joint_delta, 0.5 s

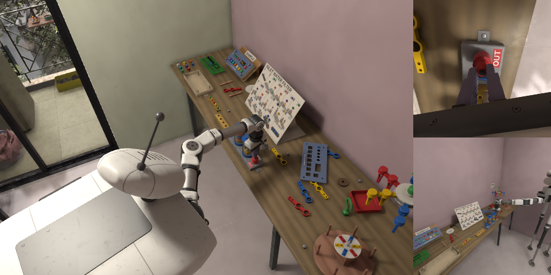R joints -58 94 102 66 82 80 81, 818 286 93, 1 1 -100, -100 -5 -1, 15. Torso joints 668. Base. Camera 48 -523 1334, 37 61 -70, 80 -59 -10

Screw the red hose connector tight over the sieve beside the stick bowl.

R499500500502500499499530 B500500500
